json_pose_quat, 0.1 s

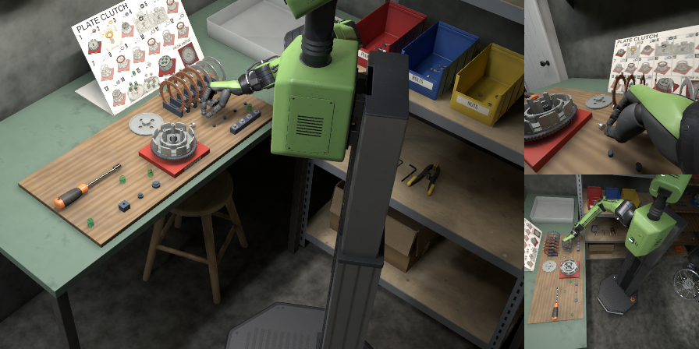R 380 -427 911, 40 56 -73, 90 -37 22, 0, tips 15 38 124, 17 54 125, 6 44 73, -10 40 65. Base. Camera 10 1292 2317, 8 -72 -69, -99 -14 4
{"arm": {"position": [0.380, -0.427, 0.911], "rotation": [0.113, -0.748, -0.551, -0.352], "gripper": 0.000, "thumb": [0.015, 0.038, 0.124], "index": [0.017, 0.054, 0.125], "middle": [0.006, 0.044, 0.073], "ring": [-0.010, 0.040, 0.065]}, "base": [0.000, 0.000, 0.000]}

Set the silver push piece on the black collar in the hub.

{"arm": {"position": [0.387, -0.424, 0.903], "rotation": [0.137, -0.782, -0.480, -0.373], "thumb": [0.015, 0.037, 0.125], "index": [0.016, 0.057, 0.126], "middle": [0.006, 0.043, 0.074], "ring": [-0.010, 0.040, 0.066]}}
